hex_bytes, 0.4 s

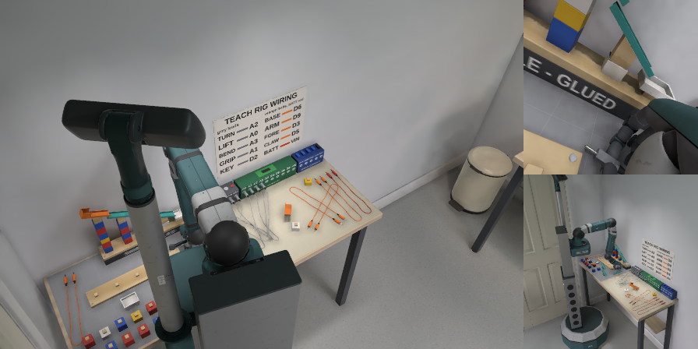R -270 1454 1037, -12 99 -3, -29 0 96, 0, tips 17 36 105, 20 55 107, 7 44 67. Base. Camera 1449, 1 71 70, 100 -1 0

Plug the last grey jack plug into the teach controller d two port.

8048027E4800800800FFF8008008008067F37FA8008007EE800800800
